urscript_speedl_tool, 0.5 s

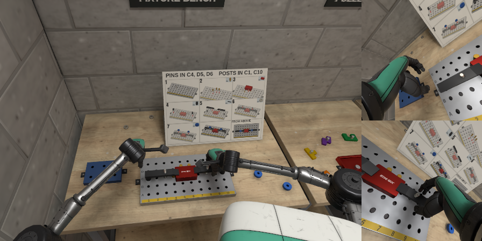R 164 819 529, 0 100 -1, -13 1 99, 42, tips 15 18 124, 24 75 126, 6 75 125, -10 42 63, -22 40 56. L -132 762 526, -3 100 0, 13 0 -99, 43, tips 15 -18 125, 24 -76 126, 7 -75 126, -10 -40 66, -21 -39 59. Base. Camera 888, 3 71 70, 100 -4 0

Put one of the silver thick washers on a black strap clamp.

speedl(in_tool([0.000, 0.000, -0.029, 0.00, 0.00, 0.00]), a=5) # right
rq_move(143) # right
set_thumb([0.000, 0.000, 0.000]) # right
set_index([0.000, 0.000, 0.000]) # right
set_middle([0.000, 0.000, 0.000]) # right
set_ring([0.002, -0.003, 0.002]) # right
set_little([0.002, -0.002, 0.009]) # right
speedl(in_tool([0.000, 0.000, 0.000, 0.00, 0.00, 0.00]), a=5) # left
rq_move(142) # left
set_thumb([0.000, 0.000, 0.000]) # left
set_index([0.000, 0.000, 0.000]) # left
set_middle([0.000, 0.000, 0.000]) # left
set_ring([0.000, 0.000, 0.000]) # left
set_little([0.000, 0.000, 0.000]) # left
set_base([0.000, 0.000, 0.000])
